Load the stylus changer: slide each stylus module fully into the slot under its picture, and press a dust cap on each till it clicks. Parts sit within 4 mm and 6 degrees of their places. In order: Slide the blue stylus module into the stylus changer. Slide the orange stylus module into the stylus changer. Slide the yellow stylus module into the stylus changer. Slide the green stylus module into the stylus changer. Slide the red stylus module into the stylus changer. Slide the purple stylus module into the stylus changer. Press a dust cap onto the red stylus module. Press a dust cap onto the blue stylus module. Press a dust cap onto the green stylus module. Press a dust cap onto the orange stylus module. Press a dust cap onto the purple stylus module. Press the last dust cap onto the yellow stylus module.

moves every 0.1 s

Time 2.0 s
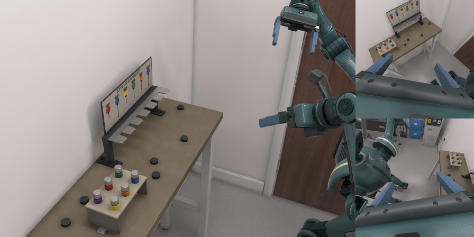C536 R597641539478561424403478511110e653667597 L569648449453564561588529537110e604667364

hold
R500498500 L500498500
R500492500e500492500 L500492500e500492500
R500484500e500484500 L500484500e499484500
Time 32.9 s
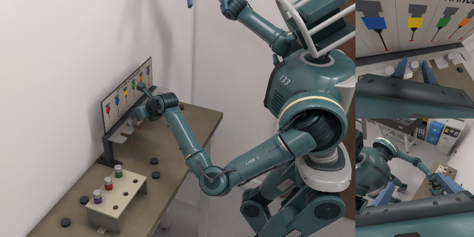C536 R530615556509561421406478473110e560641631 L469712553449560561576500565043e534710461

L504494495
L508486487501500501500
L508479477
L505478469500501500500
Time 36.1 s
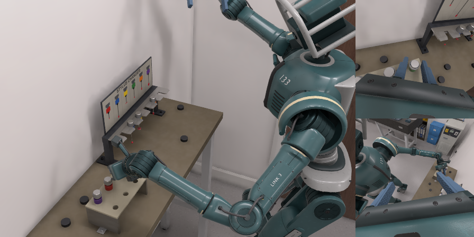C536 R530615556509561421406478473110e560641631 L458719488455563564581500558030e550706425

L500500500500500500466
hold
hold
L500498500
L500488500
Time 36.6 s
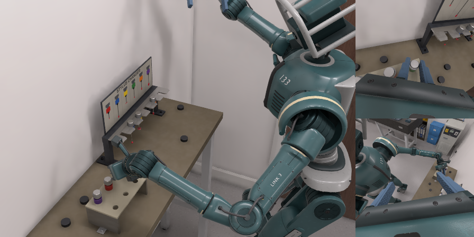C536 R530615556509561421406478473110e560641631 L458718488455563564581500558025e549706425

L500475500
L500466500
L501464502
L503464506
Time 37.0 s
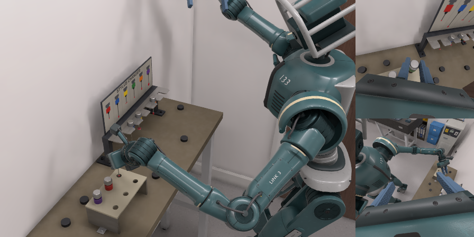C536 R530615556509561421406478473110e560641631 L458708488455563563581500558025e546701424

L508467513
L517482527
L525499540
L529509546e500515511
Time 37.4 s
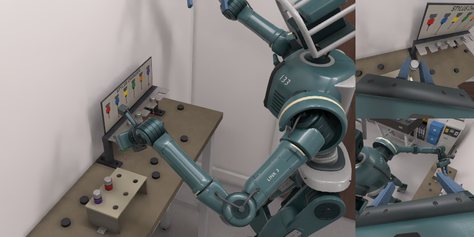C536 R530615556509561421406478473110e560641631 L465698498455563563581500558025e544699426

L529511547
L527512549
L524512550
L521512551
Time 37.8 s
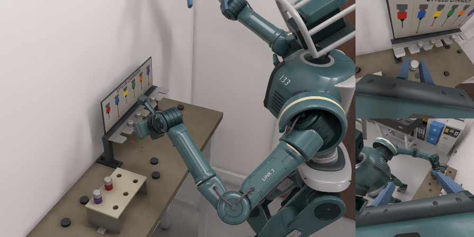C536 R530615556509561421406478473110e560641631 L477703519455563563581500558025e542706433

L519511551
L516511552
L513511553
L511511554
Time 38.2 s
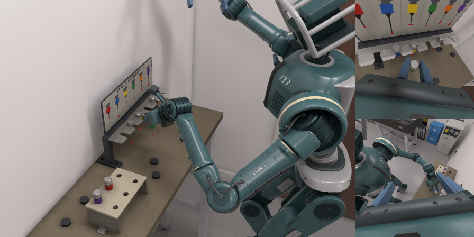C536 R530615556509561421406478473110e560641631 L483708541455563563581500558025e538710448

L510510552
L509508542
L506506529
L503503515
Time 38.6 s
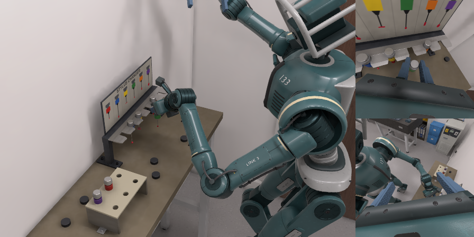C536 R530615556509561421406478473110e560641631 L487711559455563563581500558025e536712462

hold
hold
hold
hold
L495500502
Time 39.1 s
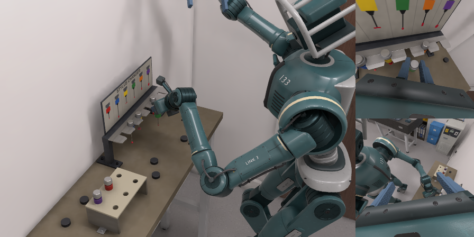C536 R530615556509561421406478473110e560641631 L487712561455562564582500558025e536712463

L490501504
L488500505
L489500505
L489500505
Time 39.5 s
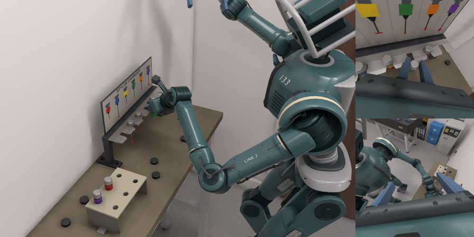C536 R530615556509561421406478473110e560641631 L483712563455563564582500558025e534710465

L489500505
L489499505
L490499505
L490500504
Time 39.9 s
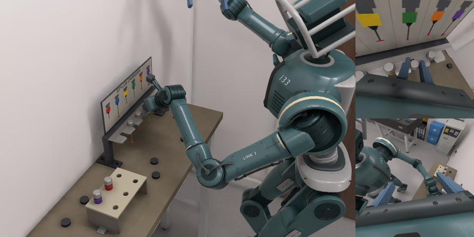C536 R530615556509561421406478473110e560641631 L478712565455563564582500558025e533708468

L490500504
hold
hold
L499500500
hold
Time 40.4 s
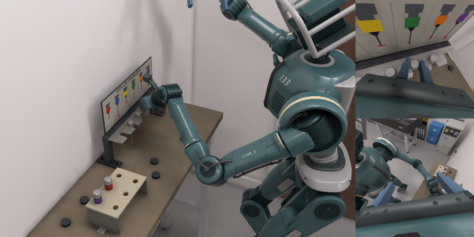C536 R530615556509561421406478473110e560641631 L476712566455563564582500558025e532707470

L499500500500500500514
hold
hold
hold
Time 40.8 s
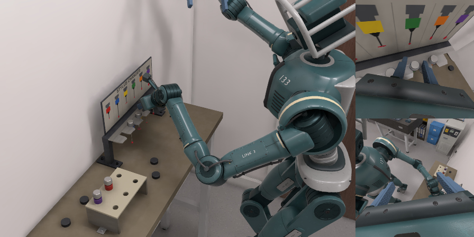C536 R530615556509561421406478473110e560641631 L475712566455563564582500558039e532707470

L501499499500500501506
L504493493
L508486484500500500500
L505483472500499500500
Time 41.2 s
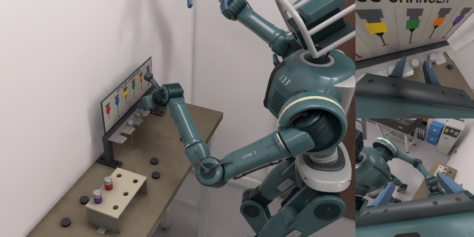C536 R530615556509561421406478473110e560641631 L477710564455562564582501558045e532707467

L499485462501497500500
L493491454501496500500e507503467
L489495449501495501500
L488500447501495501500
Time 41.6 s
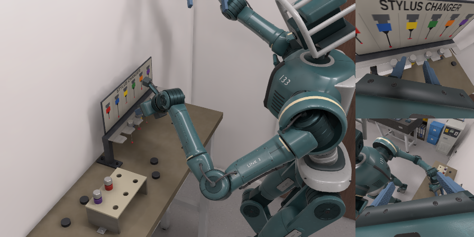C536 R530615556509561421406478473110e560641631 L475704544451561562578500562045e535708453

L487502447501496501500
L487504447500497500500
L487505447500496500500
L487506448501496501500
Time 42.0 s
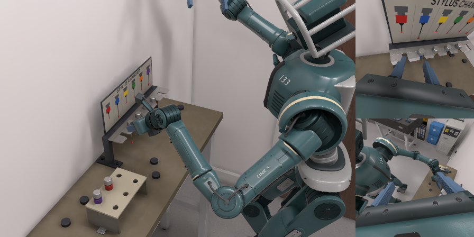C536 R530615556509561421406478473110e560641631 L470706521447560559574500567045e541707437

L488506448501496501500
L487506447501496501500
L487506447501495501500
L487506447500495500500
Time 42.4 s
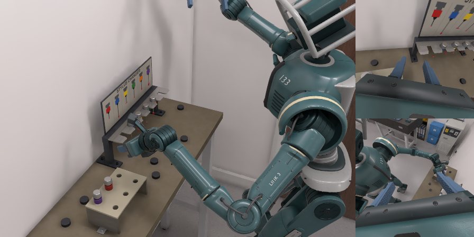C536 R530615556509561421406478473110e560641631 L464708499442558557570500571045e550706424

L488506448500496500500
L488506448501496501500
L488506450501496501500e515496485
L490504460500497501500
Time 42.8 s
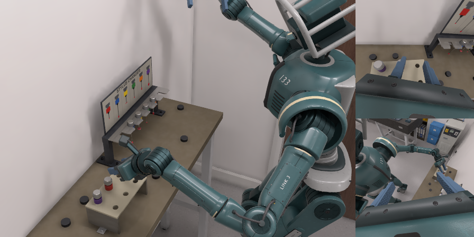C536 R530615556509561421406478473110e560641631 L459711477438557554566500575045e557703415

L493503472500497501500
L496502485500498500500
hold
L500500500
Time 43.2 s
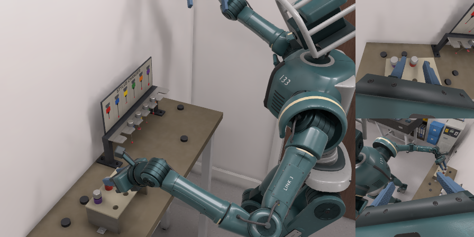C536 R530615556509561421406478473110e560641631 L457711469437557552564500577045e559702414

hold
L500501501
L496506504
L492512507
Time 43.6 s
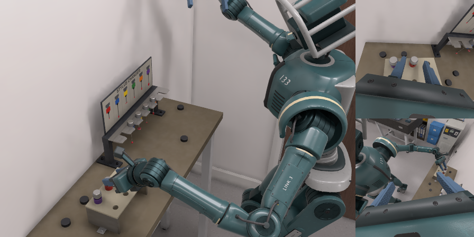C536 R530615556509561421406478473110e560641631 L456713470437557552564500577045e558703414

L490514508
L491512508
L493509507
L493507506
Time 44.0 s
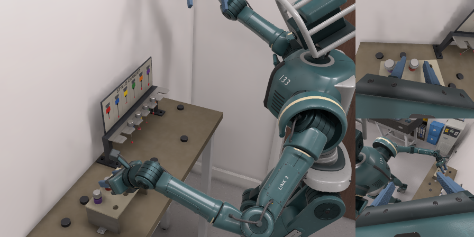C536 R530615556509561421406478473110e560641631 L453718473437557552564500577045e556705418

hold
hold
L500500500
L500500500500500500460
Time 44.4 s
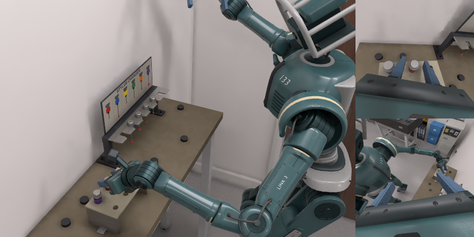C536 R530615556509561421406478473110e560641631 L452718474437557552564500577045e555706419

L500501500500500500460
L500500500500500500462
hold
hold
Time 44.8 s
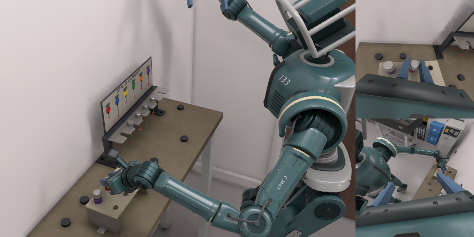C536 R530615556509561421406478473110e560641631 L452718474437557552564500577025e555706419

hold
L500493500
L500482500
L500471500
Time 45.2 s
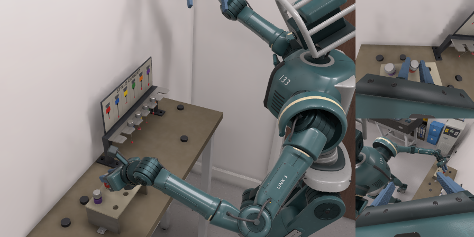C536 R530615556509561421406478473110e560641631 L452714474437557552564500577024e554704419

L500466500
L501464502
L502463506
L506469518
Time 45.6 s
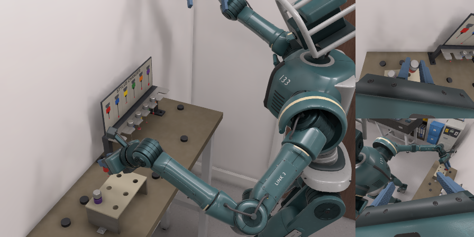C536 R530615556509561421406478473110e560641631 L452700475437557552564500577024e550699419

L513482536
L517495547
L518504550
L518512550
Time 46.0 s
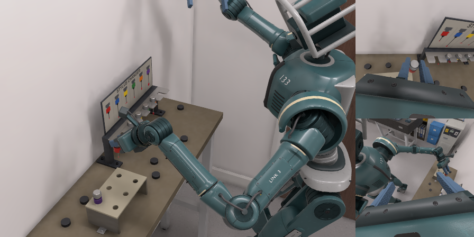C536 R530615556509561421406478473110e560641631 L459696493437557552564501577024e546700423

L518519549e495519521
L518524546
L517527544
L514525538
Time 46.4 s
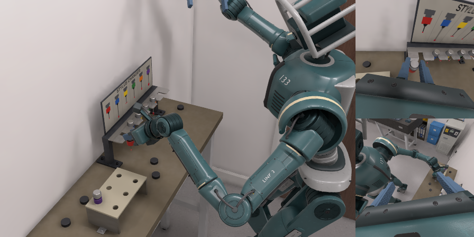C536 R530615556509561421406478473110e560641631 L467707515437557552564500577024e545708432

L511520529
L507512517
L503505507
hold
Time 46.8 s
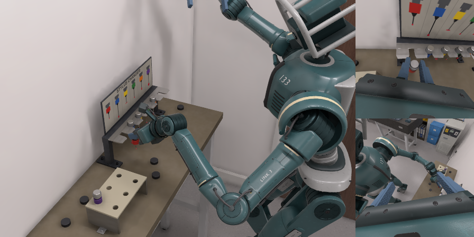C536 R530615556509561421406478473110e560641631 L469711521437557552564500577024e545712437

hold
L495500502
L490500504
L488500506
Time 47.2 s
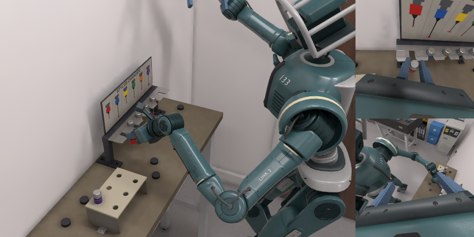C536 R530615556509561421406478473110e560641631 L466712522437557552564500577024e544712439

L488500505
L489500505
L489500504
L489500505
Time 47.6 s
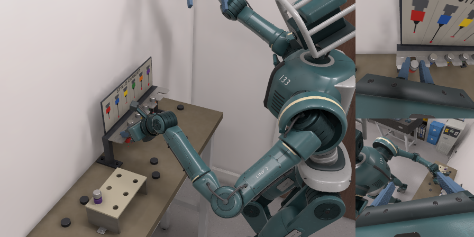C536 R530615556509561421406478473110e560641631 L461712524437557552564500577024e541711442

L489500505
L490500504
L491499504
L494500502
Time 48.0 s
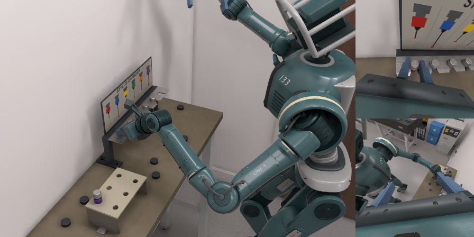C536 R530615556509561421406478473110e560641631 L457712526437557552564500577024e539710445

hold
L499500500
hold
L499500500500500500514
hold
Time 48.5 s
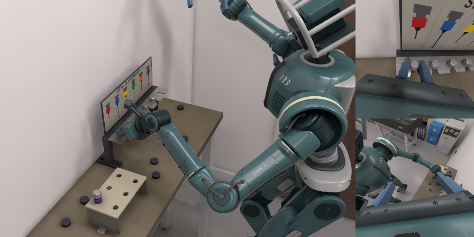C536 R530615556509561421406478473110e560641631 L457712526437557552564500577026e538709446

hold
hold
L501499499500500501506
L506493493
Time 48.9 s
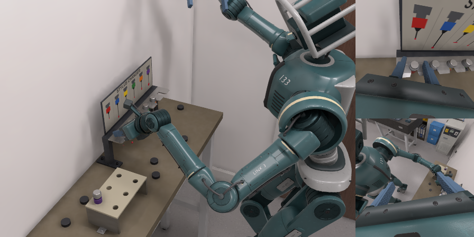C536 R530615556509561421406478473110e560641631 L457711526437557553564500577045e539709446

L511487485500500500500
L509488473500502499500
L504493463499505499500
L497499455499507499500
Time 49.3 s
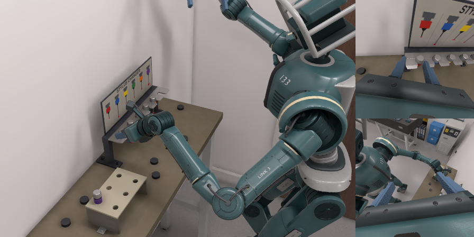C536 R530615556509561421406478473110e560641631 L461707518438557554565500576045e542707436

L492502451499508499500
L490503449499508499500
L490503449499507499500
L491504449499507499500
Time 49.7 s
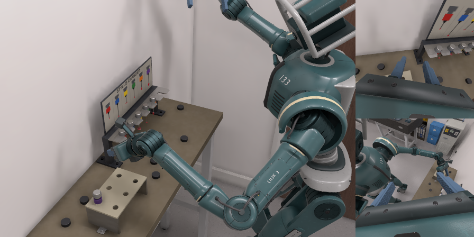C536 R530615556509561421406478473110e560641631 L457708497445559559574501568045e547702425

L491504449499508499500
L491504449499508499500
L490503450499507499500
L491504451498507499500
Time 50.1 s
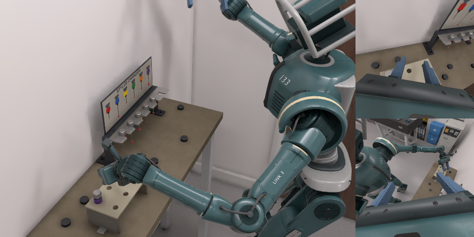C536 R530615556509561421406478473110e560641631 L453710472454561565581500558045e548698420

L492503452498507499500
L494503461499506499500
L495502473499504499500
L497502487
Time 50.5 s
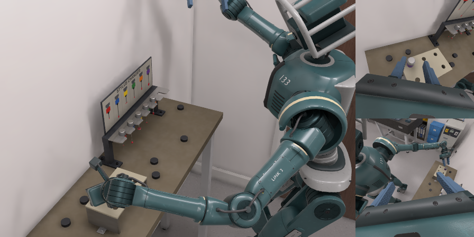C536 R530615556509561421406478473110e560641631 L450711457460562567586500551045e545694421

L499501496
L500501500500500500500
hold
hold
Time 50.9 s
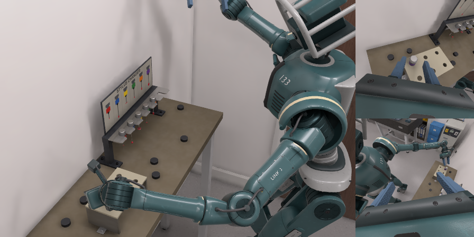C536 R530615556509561421406478473110e560641631 L450711455460562567586500551045e545693421

L497506505
L494513509
L493515510
L493512509
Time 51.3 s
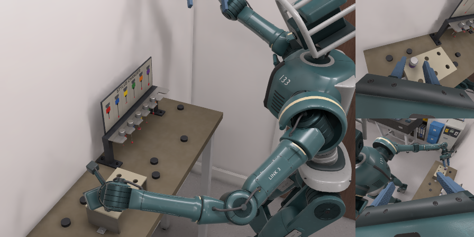C536 R530615556509561421406478473110e560641631 L448715457460562567586500551045e543695423

L495509509
L496507507
L497505504
hold
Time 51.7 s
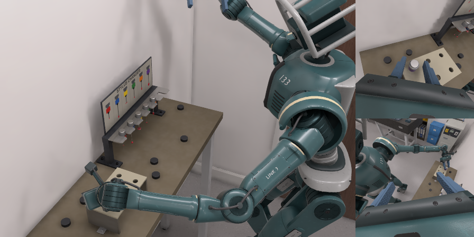C536 R530615556509561421406478473110e560641631 L446718460460562567586500551045e542696426

hold
L500499500499500500460
L500499500499500500460
L500500500500500500460
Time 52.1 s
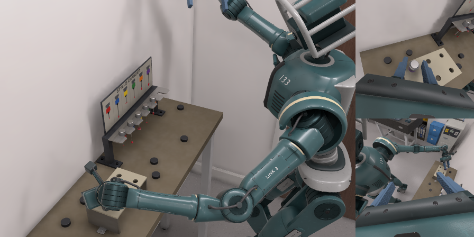C536 R530615556509561421406478473110e560641631 L446718461460563567586501551032e542695426

hold
hold
hold
L500499500
L500488500
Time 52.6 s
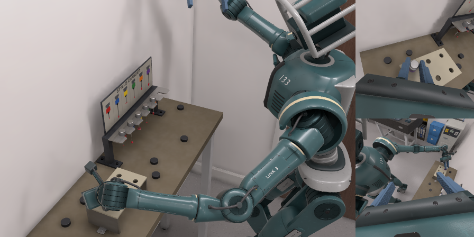C536 R530615556509561421406478473110e560641631 L446718461460563567586500551024e542696426

L500475500
L500467500
L501464501e494489501
L502463505
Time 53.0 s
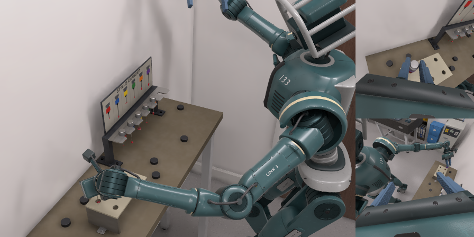C536 R530615556509561421406478473110e560641631 L446706460460563567586500551024e540691425

L506465512
L514478526
L522492540
L527501548
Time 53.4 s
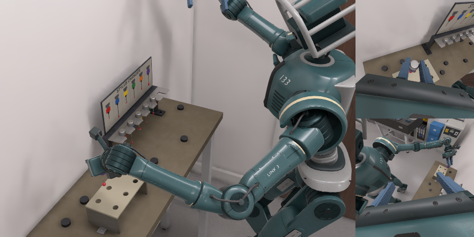C536 R530615556509561421406478473110e560641631 L452696471460563567586501551024e542691423

L527503549
L527504549
L527503548
L527503548
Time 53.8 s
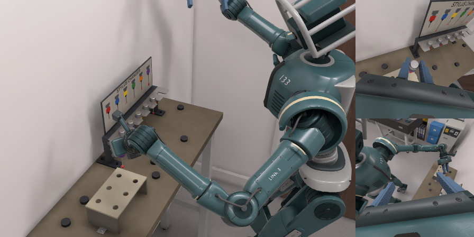C536 R530615556509561421406478473110e560641631 L463698492460563567586500551024e545696423

L527503549
L527504550
L526505549
L524505550
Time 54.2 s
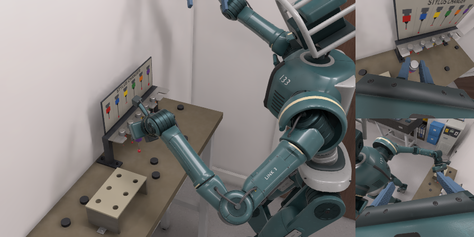C536 R530615556509561421406478473110e560641631 L475700513461563567586500551024e543700428

L522505551e489512527
L520507552
L519508552
L517508552
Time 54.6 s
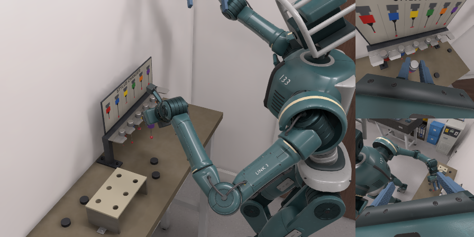C536 R530615556509561421406478473110e560641631 L483702532461563567586500551024e538704440

L516509552
L516510552
L516509552
L516509553
